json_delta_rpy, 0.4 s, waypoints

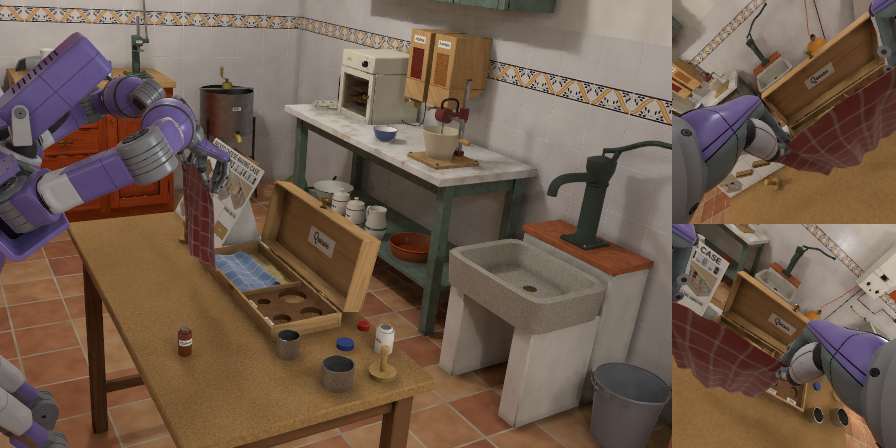R 519 -97 324, 0 0 -100, 100 1 0, 0, tips 15 42 124, 22 50 126, 5 46 125, -13 47 122. L 519 90 322, 0 0 -100, -100 0 0, 0, tips 11 -43 124, 22 -48 125, 8 -52 128, -13 -47 122. Base. Camera -56 -1684 877, 48 80 -35, 87 -49 8

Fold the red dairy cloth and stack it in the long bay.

{"right": {"position": {"x": 12.0, "y": -1.0, "z": -1.0}, "thumb": {"thumb_x": 3.7, "thumb_y": 31.4, "thumb_z": -16.2}, "index": {"index_x": -3.8, "index_y": -21.4, "index_z": -10.2}, "middle": {"middle_x": -0.1, "middle_y": -8.6, "middle_z": -5.1}, "ring": {"ring_x": 0.0, "ring_y": 0.7, "ring_z": 0.0}}, "left": {"position": {"x": 12.0, "y": 0.5, "z": 0.0}, "rotation": {"roll": 0.4, "pitch": 0.0, "yaw": 0.0}, "thumb": {"thumb_x": 8.4, "thumb_y": -31.7, "thumb_z": -16.9}, "index": {"index_x": -2.7, "index_y": 18.8, "index_z": -9.9}, "middle": {"middle_x": -3.2, "middle_y": 15.3, "middle_z": -8.3}, "ring": {"ring_x": 0.0, "ring_y": -0.8, "ring_z": 0.0}}, "base": {"forward": 0.1, "left": 0.3, "turn_left": 0.0}}
